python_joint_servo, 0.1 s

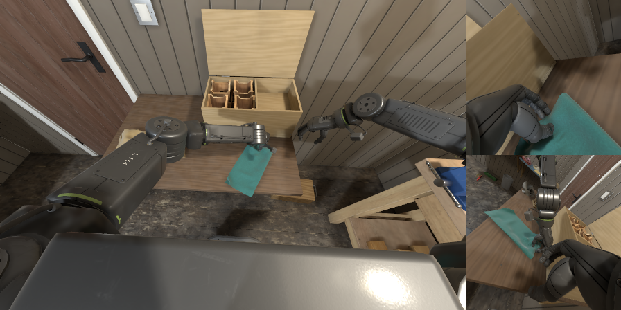R joints 87 65 -104 94 119 -49 -56, 507 -269 142, 0 0 -100, 34 94 0, 42, tips 13 12 104, 20 66 105, 6 67 105, -8 34 55, -18 33 50. L joints 70 0 -105 64 42 -45 62, 559 -114 12, 0 0 -100, -89 46 0, 15, tips 12 -24 104, 20 -51 105, 5 -53 105, -9 -34 56, -18 -33 50. Torso joints 757. Base. Head 3 57. Camera 123 2 613, 54 3 -84, 5 -100 0
right.servo_j([1.526, 1.128, -1.815, 1.636, 2.079, -0.848, -0.983])
right.gripper.move(0.042)
right.move_thumb(0.013, 0.012, 0.104)
right.move_index(0.020, 0.066, 0.105)
right.move_middle(0.006, 0.067, 0.105)
right.move_ring(-0.008, 0.034, 0.055)
right.move_little(-0.018, 0.033, 0.050)
left.servo_j([1.218, 0.002, -1.833, 1.122, 0.734, -0.782, 1.089])
left.gripper.move(0.015)
left.move_thumb(0.012, -0.024, 0.104)
left.move_index(0.020, -0.051, 0.105)
left.move_middle(0.005, -0.053, 0.105)
left.move_ring(-0.009, -0.034, 0.056)
left.move_little(-0.018, -0.033, 0.050)
torso.move(0.757)
base.move(0.000, 0.000, 0.000)
head.move(0.051, 1.002)

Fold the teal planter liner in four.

right.servo_j([1.527, 1.127, -1.815, 1.634, 2.080, -0.849, -0.983])
right.move_thumb(0.013, 0.011, 0.105)
right.move_index(0.020, 0.066, 0.106)
right.move_middle(0.005, 0.067, 0.105)
left.servo_j([1.215, 0.013, -1.835, 1.143, 0.716, -0.787, 1.106])
left.gripper.move(0.008)
left.move_thumb(0.012, -0.026, 0.105)
left.move_index(0.020, -0.046, 0.105)
left.move_middle(0.005, -0.048, 0.105)
left.move_little(-0.017, -0.033, 0.050)
